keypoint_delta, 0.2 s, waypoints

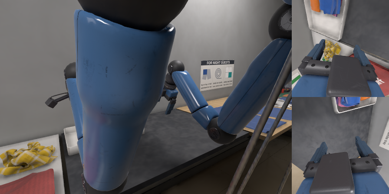R 83 212 803, -24 88 41, -45 -47 76, 94. L -274 213 591, -24 88 41, 45 47 -76, 94. Base. Camera 388, -1 20 98, 100 4 0

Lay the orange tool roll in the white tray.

done
